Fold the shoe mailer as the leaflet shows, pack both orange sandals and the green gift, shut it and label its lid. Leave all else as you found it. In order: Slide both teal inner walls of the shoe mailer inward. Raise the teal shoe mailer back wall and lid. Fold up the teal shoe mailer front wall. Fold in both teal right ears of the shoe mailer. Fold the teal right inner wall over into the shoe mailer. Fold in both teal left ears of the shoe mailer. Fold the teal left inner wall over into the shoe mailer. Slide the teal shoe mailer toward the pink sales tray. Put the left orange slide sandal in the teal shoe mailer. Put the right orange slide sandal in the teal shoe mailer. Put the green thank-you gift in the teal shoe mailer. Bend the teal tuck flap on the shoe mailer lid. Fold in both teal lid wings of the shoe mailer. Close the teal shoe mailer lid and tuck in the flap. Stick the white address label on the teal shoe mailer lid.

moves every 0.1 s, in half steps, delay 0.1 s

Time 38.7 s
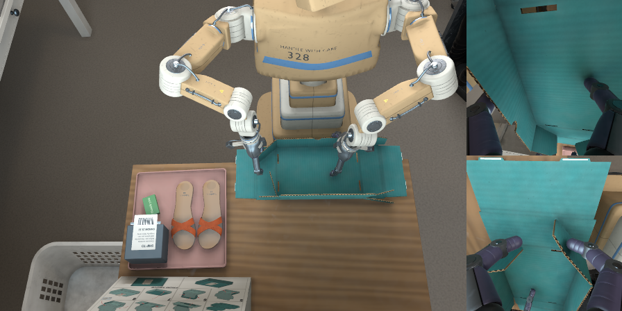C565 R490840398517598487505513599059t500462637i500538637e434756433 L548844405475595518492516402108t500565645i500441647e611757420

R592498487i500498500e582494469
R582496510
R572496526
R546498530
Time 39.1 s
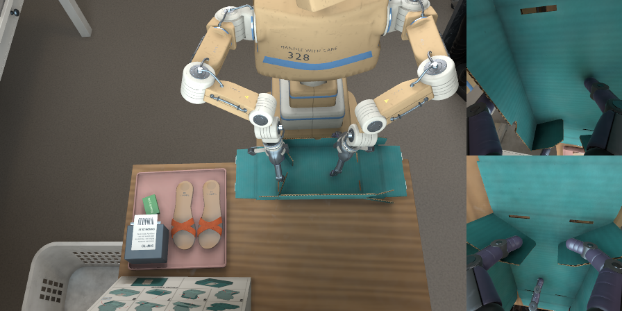C565 R507840394516598486505513599058t500462637i500537637e450755426 L548844405475595518491516402108t500565645i500440647e611757420

R527498523
R488498499
R443498472
R409496467
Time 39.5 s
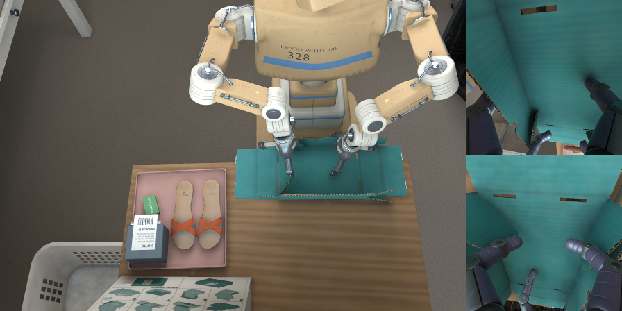C565 R514840398516598486505514599057t500462637i500536637e453755426 L548844405475595518491516402108t500565645i500440647e611757420

R395490484i500501500
R416490498
R462494503
hold
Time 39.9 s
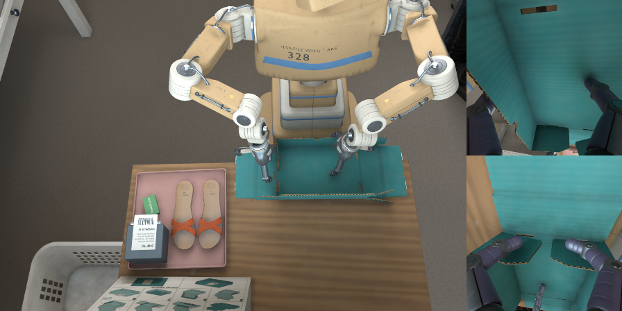C565 R494839393517597486505514599058t500462637i500536637e438755431 L548844405475595518492516402108t500565645i500440647e611757420

hold
hold
hold
hold
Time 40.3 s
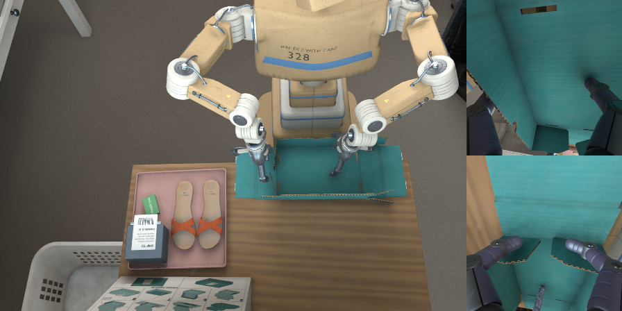C565 R492839393517598486505514599058t500462637i500537637e438755431 L548844405475595518491516402108t500565645i500440647e611757420

R500496500
hold
hold
R497498505500504498500
R477502525508530485500
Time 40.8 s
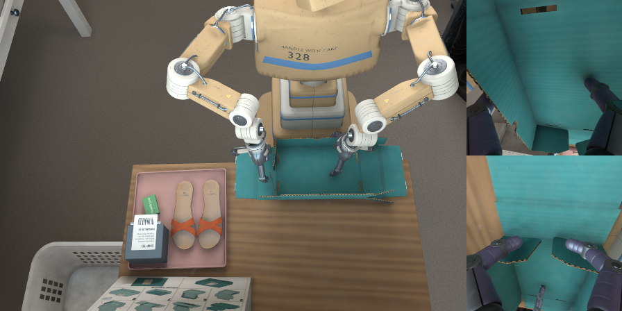C565 R492839393517598486505514599058t500462637i500537637e438755431 L548844405475595518491516402108t500565645i500440647e611757420

R455508551515558473500e414528547
R442512562520570468500e399534566
R443516564520572468500
R446520561520572468500
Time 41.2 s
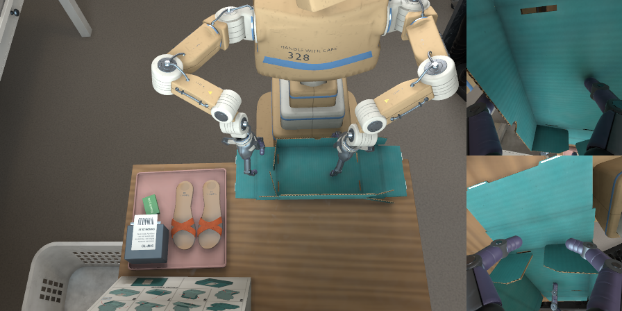C565 R484841401527595487540501591058t500462637i500537637e422760440 L548844405475595518491516402108t500565645i500440647e611757420

R447524563521574466500
R447526563521572466500
R450530560523568466500
R458548543527552459500
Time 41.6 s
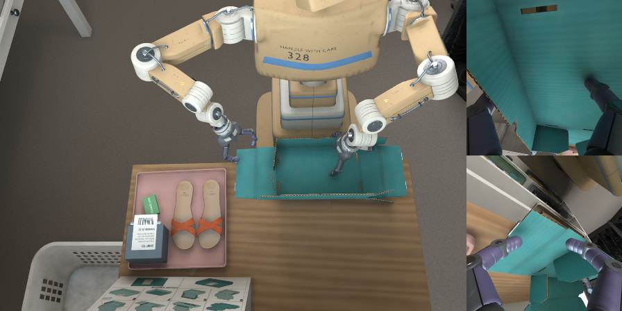C565 R473846414542589481579475557058t500462637i500537637e404771462 L548844405475595518492516402108t500565645i500440647e611757420

R465570524529536449500
R471582507528528445500
R475588500526526445500
R486588490526526445500
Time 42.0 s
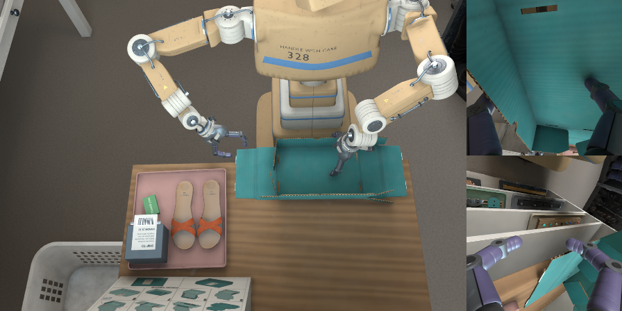C565 R466859420564575483577440522058t500462637i500537637e399779477 L548844405475595518491516402109t500565645i500440647e611758420

R501580480525524450500
R535550465514516468500e533558442
R564508458503506488500e527528449
R553466468
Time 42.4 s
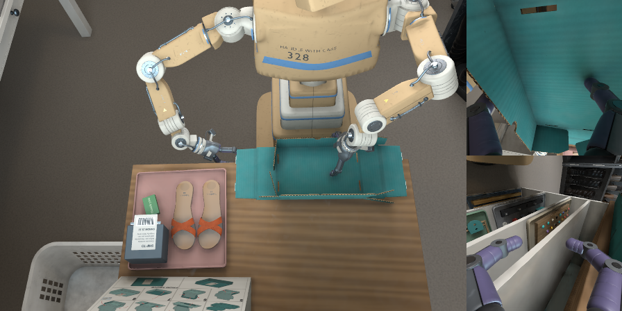C565 R466874416583553482554416499058t500462637i500537637e403791468 L548844405475595518492516402108t500565645i500440647e611757420

R519434488500500502500
R502412499499500512500
R504408499501500523500
R515408499500498535500
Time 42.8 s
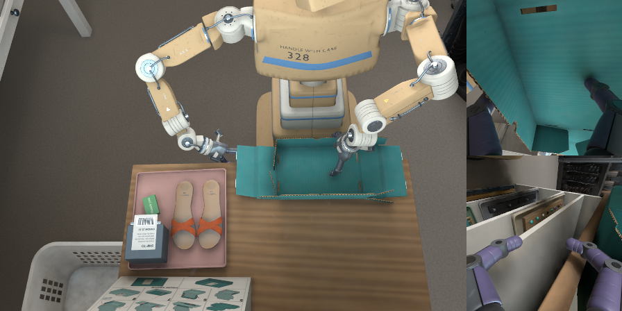C565 R472863412581555481556417498057t500462637i500536637e402786468 L548844405475595518492516402109t500565645i500440647e611757420

R522412501502498544500
R530418495501498546500
R536426486500498543500i500502500
R544434465497500528500e538450427
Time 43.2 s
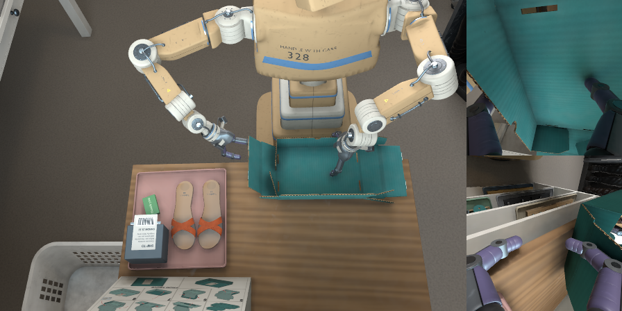C565 R475848411566573481574433498057t500462637i500536637e401775468 L548844405475595518491516402110t500565645i500439647e611758420

R548440446495502511500
R556460438497502497500
R567474438498502491500
R581464454498500491500
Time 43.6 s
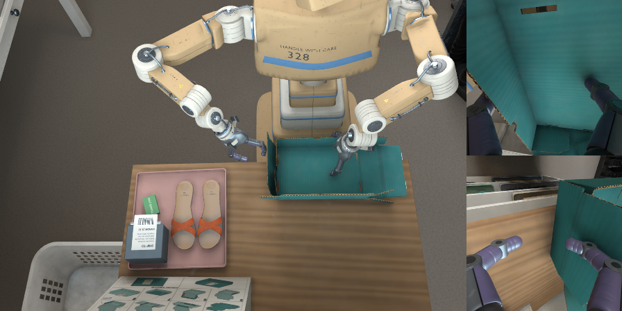C565 R483836403554582478583445498057t500462637i500536637e408768455 L548844405475595518491516402109t500565645i500439647e611757420

R590452477499500494500
R578468492500500502500i500502500
R556498499500500510500i500506501e550476457
R534516502500500516500e546484462
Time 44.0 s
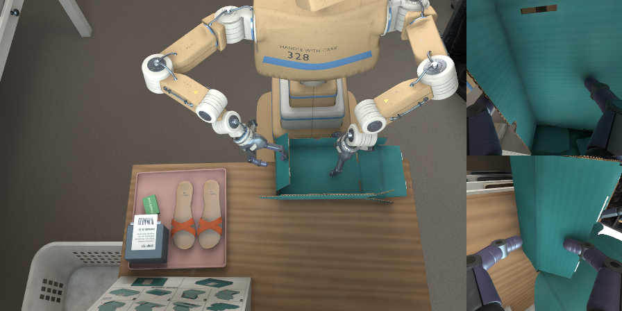C565 R500828394558578478580440498054t500462637i500533636e418765443 L548844405475595518492516402109t500565645i500439647e611757420

R522522503499500520500i500507502e544490465
R512526503501500523500i500507502e545486468
R503530503500500527500
R498524501500500525500
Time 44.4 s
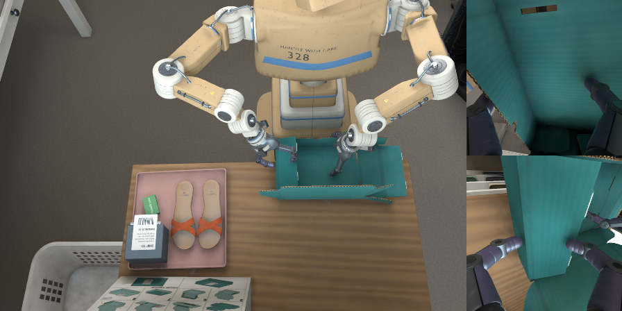C565 R506833394547586479588452498059t500462637i500538637e427761436 L548844405475595518491516402109t500565645i500439647e611757420

R497514503500500516500i500502501
R497490503499500494500i500500501
R497472503500500475500i500499501
R495472503499500477500i500498501
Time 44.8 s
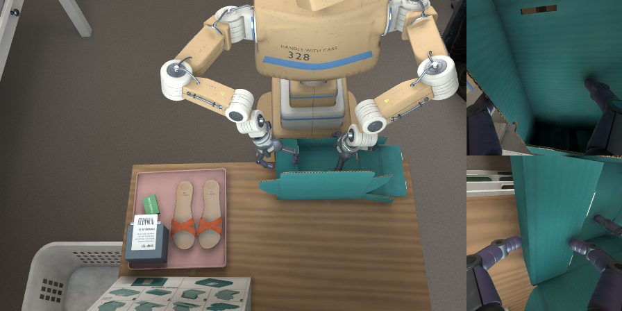C565 R506835394538590478592461498062t500462637i500541637e431760434 L548844405475595518491516402109t500565645i500439647e611757420

Ri500498501
R504508501501500506500i500497500
R506524501501500523500
R504532501501500539500i500497500
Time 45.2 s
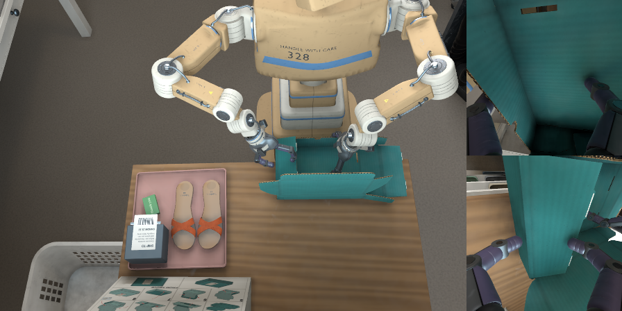C565 R505832394547585478587451498060t500462637i500540638e426762437 L548844405475595518491516402109t500565645i500440647e611757420

R500530502501500548500
R495528503500500551500i500496500
R493522502501500548500i500496499e607472469
R496512501501502529500i500496499e568482484
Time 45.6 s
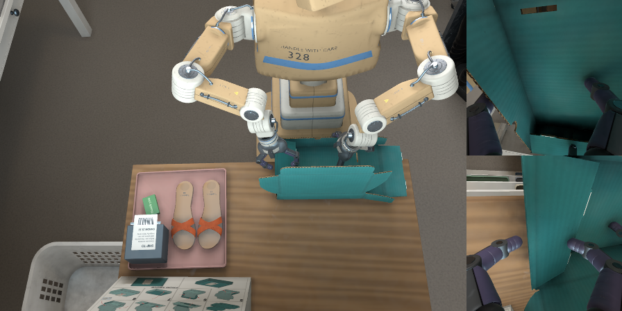C565 R505838394524595479597475498060t500462637i500539638e444756428 L548844405475595518491517402109t500565645i500439647e611757420

R498504501499500512500i500496499
R498500501499500504500i500496500
hold
R498498501500500502500t500502497i500497500
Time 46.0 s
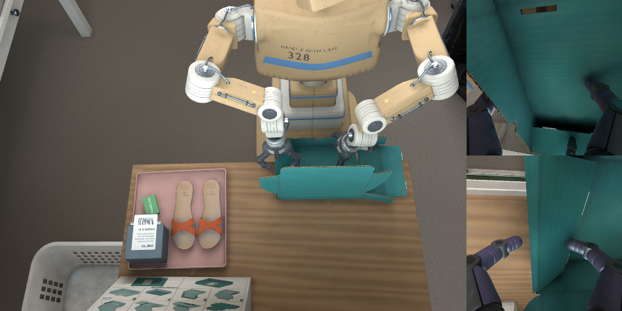C565 R504841394507598479600493498059t500462637i500538637e453753426 L548844405475595518491516402109t500565645i500440647e611757420

R497496505498500508500t500505493i500498500
R496496507495502513500i500498500e535484498
R501500506493502513500i500498500e533480500
R505504505490500506500t500501499
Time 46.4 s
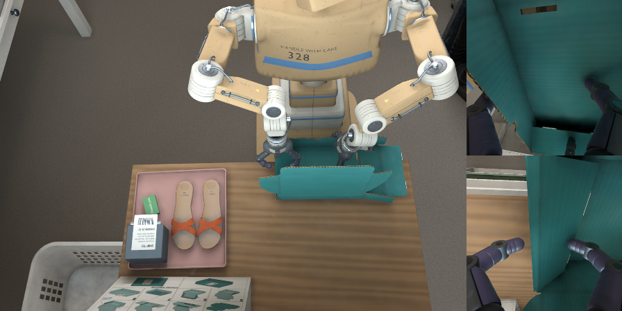C565 R503840395502597477600498497056t500467631i500539637e456752426 L548844405475595518491516402109t500565645i500439647e611757420

R507506506489498502500
R507506504488500499500t500500503i500495500
R505508503488500499500t500500505i500491499
R501512504487500501500t500501503i500491497e511504497
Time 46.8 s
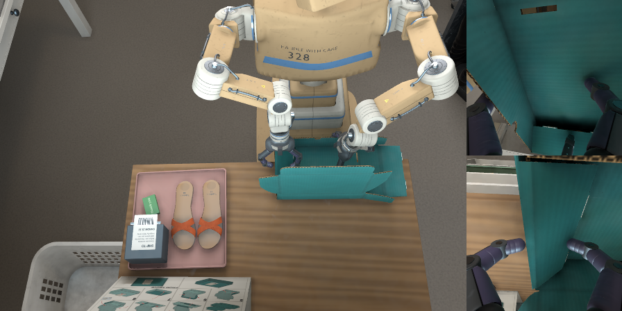C565 R504841395499596471600500497054t500467630i500538637e459750426 L548844405475595518491516402109t500565645i500440647e611757420

R497516505487500501500
R495516505487500501500t500501499
R492514506489500502500t500501499
R492512506487498501500t500501499i500496499
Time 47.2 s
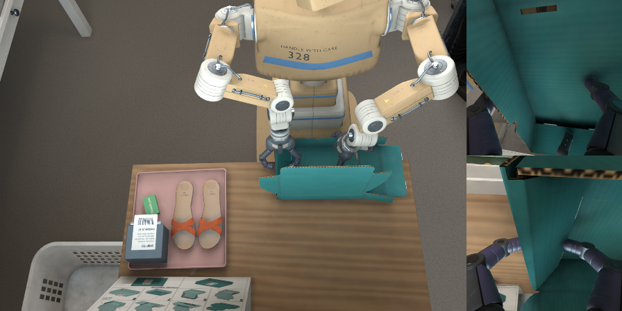C565 R504844395499593462600500497048t500468634i500532635e460751425 L548844405474595518491517402109t500565645i500440647e611757420

R494510507488498499500t500501499
R494510507488500499500t500501499i500497499
R493508504487500501500t500501499i500497499
R493506504487500501500t500501499i500497498
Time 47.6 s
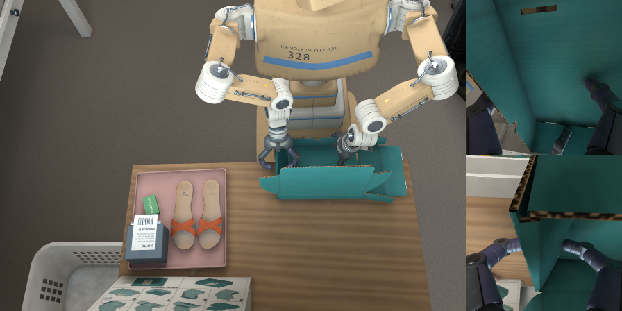C565 R503846396499589454600500497045t500469633i500531634e461753425 L548844405474595518491516402109t500565645i500440647e611757420

R493504504489500502500
R495502505489500502500t500500499i500497498
R495500505487500501500t500504497i500493496
R495500503488500499500i500492495
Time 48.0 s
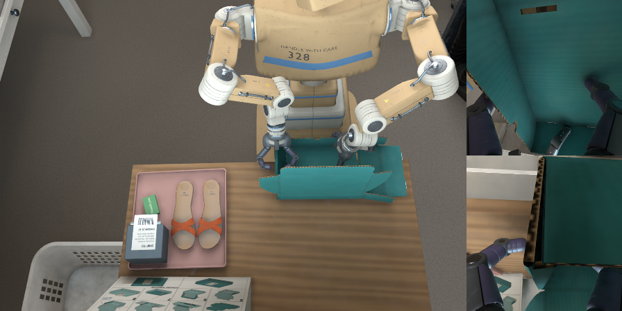C565 R502847396498585447600500497044t500470631i500531633e464755424 L548844405474595518491517402109t500565645i500440647e611757420

Rt500504498i500491496
R499498504498500501500t500504499i500490497
Rt500504499i500490497
Rt500504499i500490496
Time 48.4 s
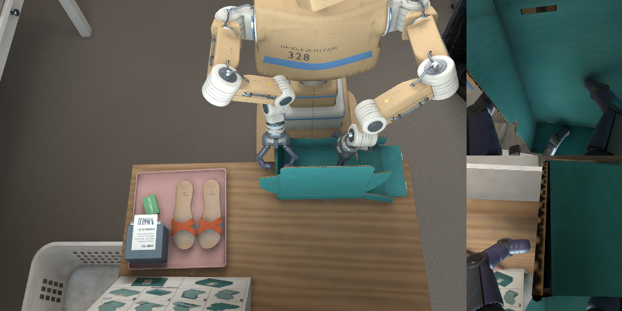C565 R501847396498581441600500497036t500475629i500527630e466755424 L548844405474595518491517402109t500565645i500440647e611757420

Rt500503499i500489496
Rt500503500i500488496
Rt500503499i500487495
Rt500504499i500486494
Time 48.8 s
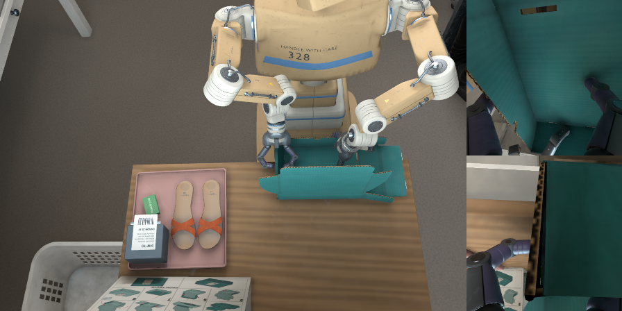C565 R501847396498581441600500497030t500479627i500526630e467755424 L548844405474595518491516402109t500565645i500440647e611757420

Rt500504499i500485494
Rt500504499i500484493
Ri500483493
Rt500504499i500483492
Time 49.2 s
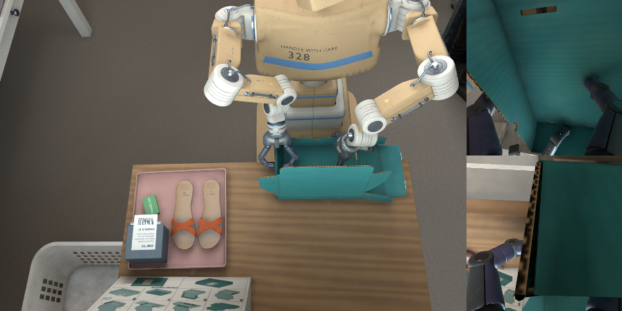C565 R502847396498581441600500497023t500484627i500523630e467755424 L548844405474595518491517402109t500565645i500440647e611757420

Rt500504499i500482492
Rt500505498i500481491
Rt500506498i500479491
Rt500506497i500479489
Ri500478489
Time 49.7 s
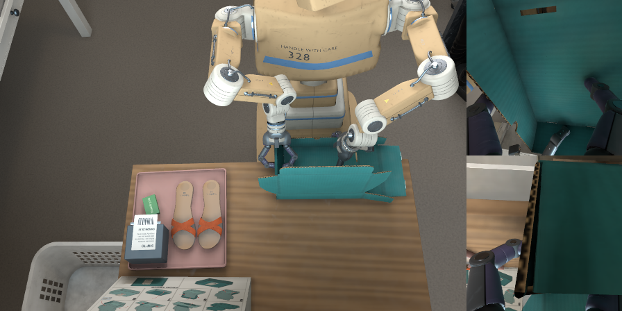C565 R502847396498581441600500497022t500485627i500523630e467755424 L548844405474595518491517402109t500565645i500440647e611757420

R494500501t500507496i500477488
Ri500477487
Rt500508496i500476487
hold
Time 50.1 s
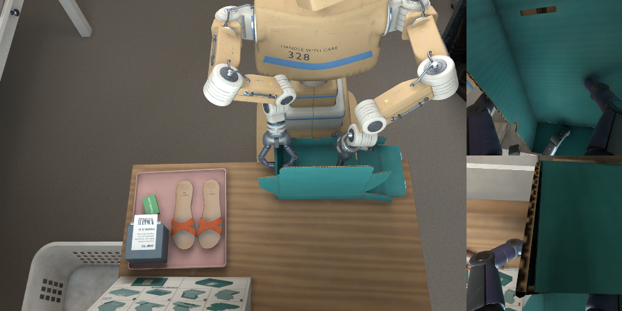C565 R502847396499581441600500497021t500485627i500523631e466755424 L548844405474595518491517402109t500565645i500440647e611757420

hold
hold
hold
Rt500510496i500477487
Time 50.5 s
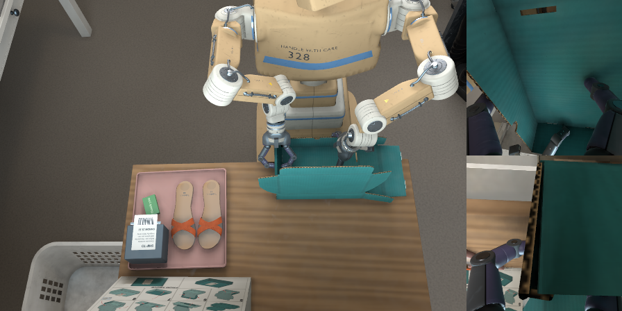C565 R501847396498581441600500497016t500486627i500519630e466755424 L548844405474595518491517402109t500565645i500440647e611757420

hold
Ri500478487
Rt500510496i500479488
Rt500510496i500484492
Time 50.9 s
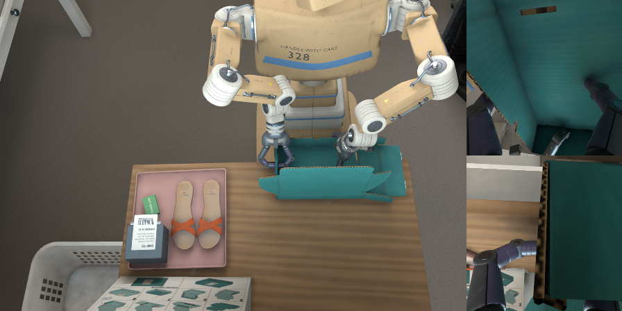C565 R501848396498581441600500497005t500489626i500511627e466755424 L548844405474595518491517402109t500565645i500440647e611757420

Ri500485492
Rt500510495i500484491
Rt500511494i500483490
R502502500496500509500t500512493i500481489e533490502
R500506500491500520500e581488505
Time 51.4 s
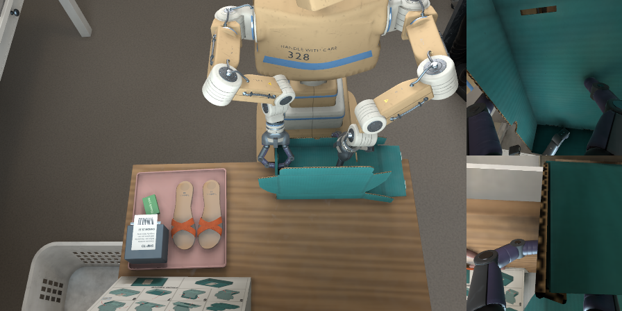C565 R500847396498581441600500497004t500490627i500511629e466755424 L548844405474595518491517402109t500565645i500440647e611757420

R499508498485498527500e603498509
R497512495483498527500e602516511
R498516493481498518500e582528510
R498518491481498512500t500512494i500479488e559544504 Li500501500
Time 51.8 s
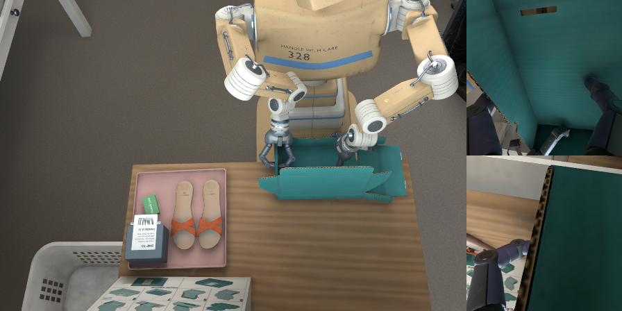C565 R500847396487574434599516497006t500490627i500512628e484754426 L548844405474595519490517402109t500565645i500440647e611758420

R498518493488498507500
R496516493495498505500
R495516495
hold
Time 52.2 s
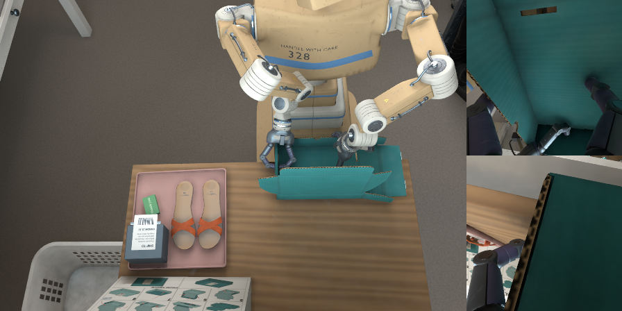C565 R500848395484567428598521497006t500489628i500511627e492758427 L548844405474595519490517402109t500566645i500440647e611758420

hold
hold
R497504497500500500500t500509496i500486494
R500494502t500503499i500495499
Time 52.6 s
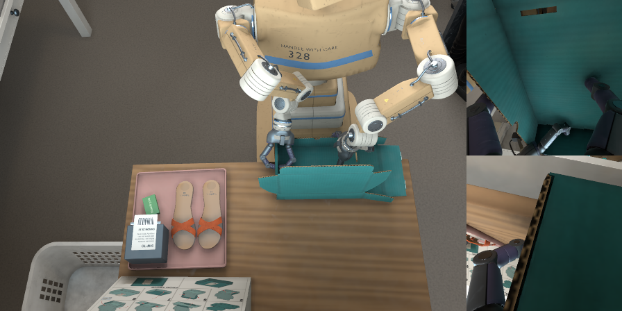C565 R500848395483567428598521497006t500489628i500511627e492758427 L548844405474595519490517402109t500565645i500440647e611758420

R500492502500498500500t500499500i500501500
Rt500496500i500503499
Rt500494500i500505499
R499494504500500500500t500481501i500520501
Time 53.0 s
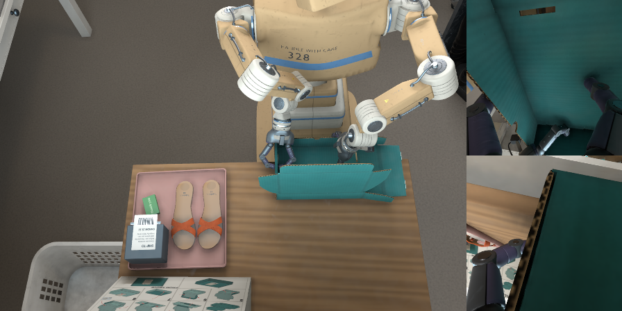C565 R500847395484568429598520498009t500487629i500513628e491756427 L548844405474595518491516402109t500564645i500440646e611757420

R496486507515504489500t500479507i500522509e456454502
R496470509532506477500i500518509e394424503
R500440510542506471500t500492505e341422510
R506416508544502472500t500497502e333434525
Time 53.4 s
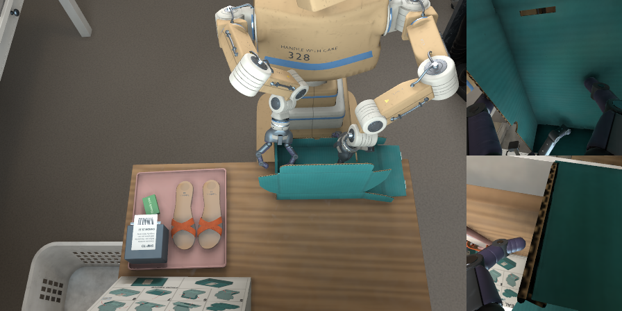C565 R500845396487577437599514497051t500466634i500534635e482748427 L548844405474595518490517402109t500565645i500440647e611757420

R518408500534500479500
R533418492521498491500t500500501
R553442486515500498500
R566470481515500499500
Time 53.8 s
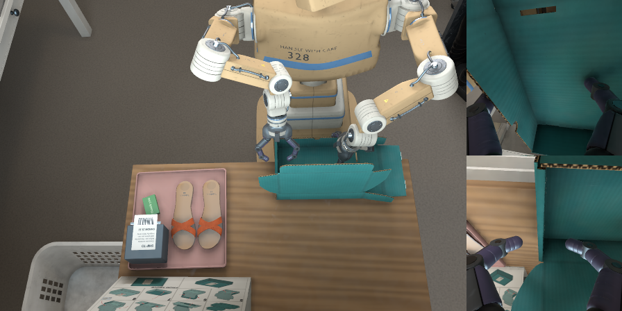C565 R502830397498589455600501497057t500463636i500536637e461736433 L548844405475595518491517402109t500565645i500440647e611757420

R569504478513500499500
R563534478511500498500
R549556483511500498500
R534568486511500498500
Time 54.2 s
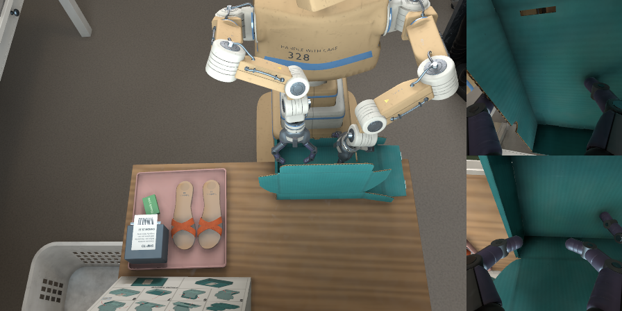C565 R517828393498594466600501497057t500463637i500536637e472739430 L548844405474595518491517402109t500565645i500440647e611757420

R519576488511500498500e530554479
R510576492511500498500
R503560497
R500540500
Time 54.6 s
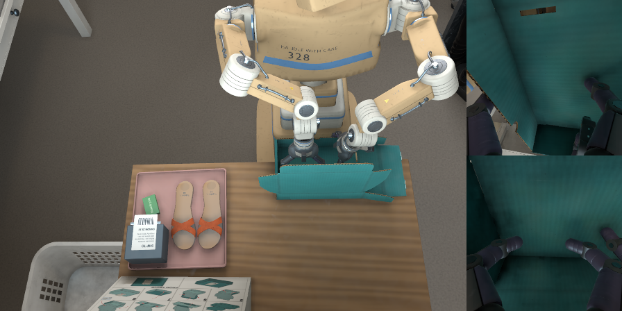C565 R522844390499597474600500497057t500463637i500536637e479750426 L548844405474595518491516402109t500565645i500440647e611757420

R498520501
hold
Rt500499501i500501501
hold
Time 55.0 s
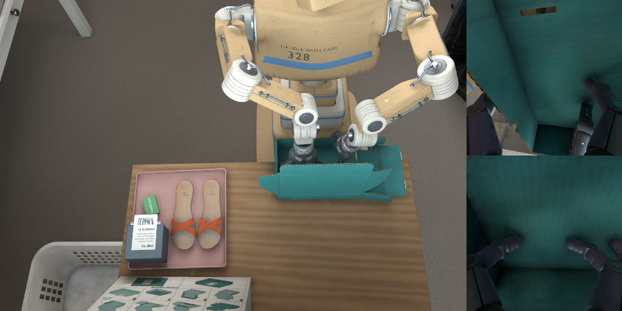C565 R522849390499597475600500497057t500463636i500537637e480753425 L548844405474595518491517402109t500565645i500440647e611757420

L504508509t500492502i500504501
L504498516t500483503i500517502
L507482522507498498500t500473502i500532500
L516446518501496504500t500468500i500540496e532466512
R499506504t500499502 L530414505492494508500t500476497i500532494
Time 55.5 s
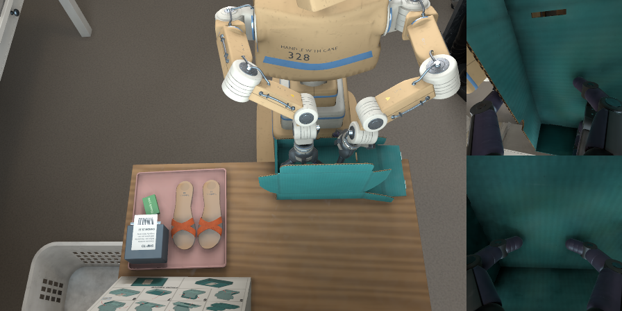C565 R522849390499597475600500497057t500463636i500536637e480753425 L549843407475595520491518402078t500550647i500455648e612757420

L551414486489494512500t500483496i500527492
Ri500501502 L541448483492496506500t500489497i500519493
Rt500497502 Lt500491495i500513494
L500496500t500514499i500481495
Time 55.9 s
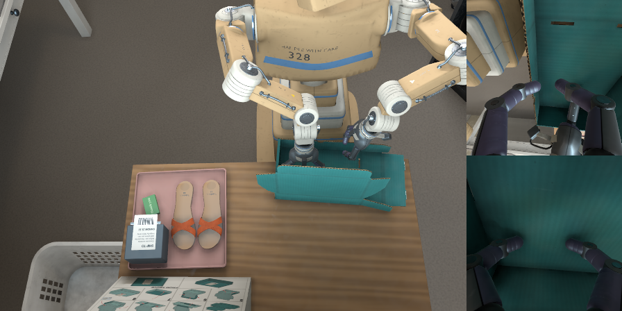C565 R523849389499597474600500497056t500464637i500536637e480753425 L557829406468594512494511401016t500522643i500489641e626748425

Ri500502501 Lt500518495i500473497
R500498502500500500500t500497501
Rt500496501
R498498501t500497501i500502501 Li500495500
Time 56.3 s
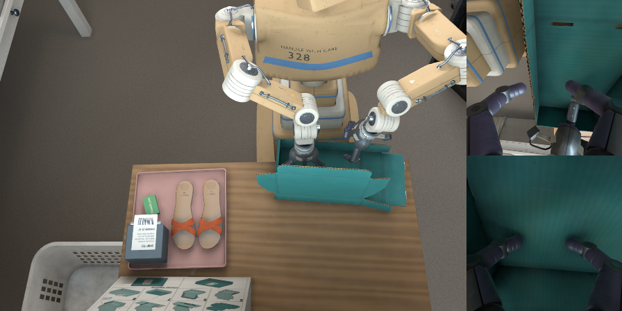C565 R523849389499597474600500497058t500462637i500537638e480753425 L557829405469594513494511401055t500538638i500466637e626748425

hold
Rt500499500
hold
R497504503i500501500 L509492496498498501500t500499500
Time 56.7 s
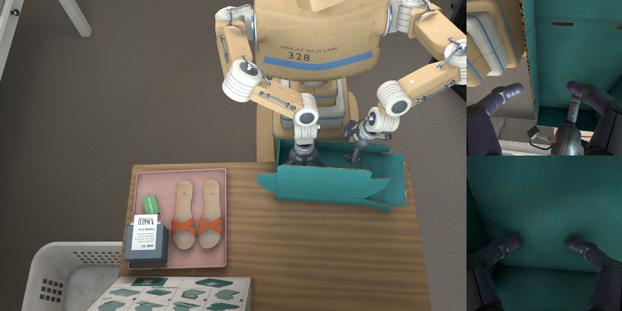C565 R523848389499597474600500497059t500461637i500538638e480753425 L557829405469594513494511401059t500539637i500464637e626748425

R497512505 L526482488495496505500
R496514507t500501500i500501500 L552476472492496508500
L575478455487494509500
Ri500500501 L587486441485494511500
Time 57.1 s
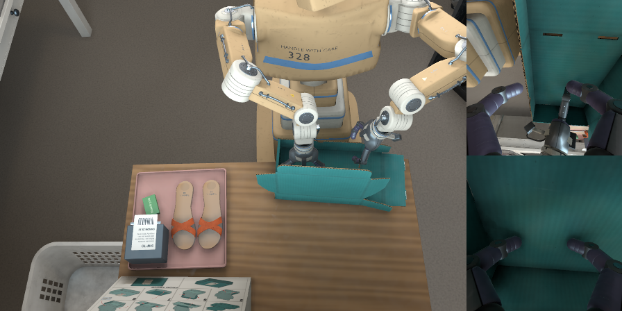C565 R522849389499596474600500497060t500462636i500539637e480753425 L565825401464593508496507400058t500538637i500464637e632747427

Ri500499501 L586498435485494511500
L579510431487494511500
Ri500498501 L571520427485492511500
Rt500501502 L560532422485492511500
